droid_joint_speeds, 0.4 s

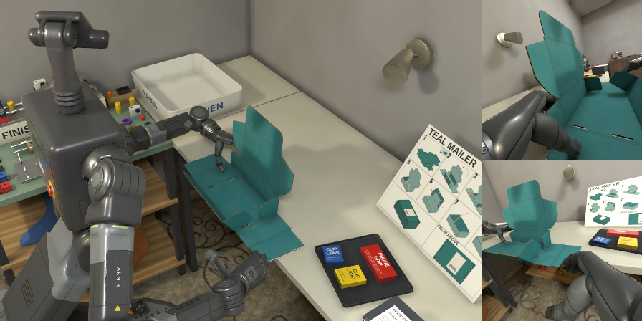R joints -35 42 10 115 101 -33 -18, 297 -253 777, 9 73 -67, 99 3 16, 80, tips 15 -1 124, 21 94 125, 4 95 125, -13 95 122, -28 95 107. L joints 29 18 -6 63 90 -77 -57, 507 139 781, -12 -66 -74, -60 65 -47, 75, tips 26 -5 123, 21 -94 125, 4 -94 125, -12 -95 122, -28 -95 107. Torso joints 285. Base. Camera -191 -1135 1894, 39 69 -60, 86 -51 -2

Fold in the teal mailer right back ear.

[0.04, -0.41, -0.07, -0.20, 0.19, 0.17, 0.02, 0.17, 0.000, 0.000, 0.000, 0.000, 0.000, 0.000, 0.000, 0.000, 0.000, 0.000, 0.000, 0.000, 0.000, 0.000, 0.000, 0.00, 0.00, 0.00, 0.00, 0.00, 0.00, 0.00, 0.06, 0.000, 0.000, 0.000, 0.000, 0.000, 0.000, 0.000, 0.000, 0.000, 0.000, 0.000, 0.000, 0.000, 0.000, 0.000, 0.000, 0.000, 0.000, 0.000]
